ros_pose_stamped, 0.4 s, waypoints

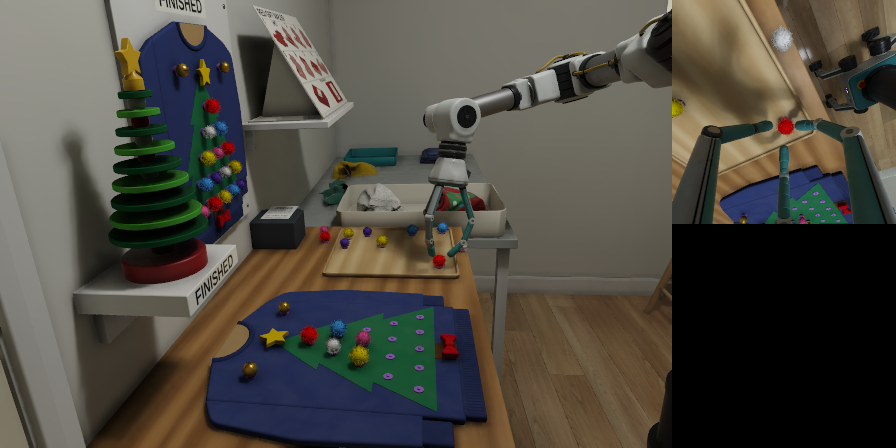R 428 -299 866, 13 22 -97, -51 85 13, 39, tips 0 -26 199, 22 13 199, -22 13 200. Base. Camera 466 717 1281, 17 -93 -32, -98 -16 -6
pose: {position: {x: 0.4284, y: -0.2985, z: 0.8659}, orientation: {x: -0.256, y: 0.958, z: 0.093, w: 0.092}}
gripper: {position: 0.0393}
thumb: {thumb_x: 0.0000, thumb_y: -0.0262, thumb_z: 0.1994}
index: {index_x: 0.0224, index_y: 0.0130, index_z: 0.1994}
middle: {middle_x: -0.0224, middle_y: 0.0130, middle_z: 0.1997}
base: {forward: 0.0000, left: 0.0000, turn_left: 0.000}

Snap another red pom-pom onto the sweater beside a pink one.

pose: {position: {x: 0.4269, y: -0.2968, z: 0.8573}, orientation: {x: -0.256, y: 0.958, z: 0.092, w: 0.092}}
gripper: {position: 0.0329}
thumb: {thumb_x: 0.0000, thumb_y: -0.0227, thumb_z: 0.1989}
index: {index_x: 0.0179, index_y: 0.0105, index_z: 0.1984}
middle: {middle_x: -0.0174, middle_y: 0.0095, middle_z: 0.1987}
base: {forward: 0.0001, left: -0.0002, turn_left: 0.000}
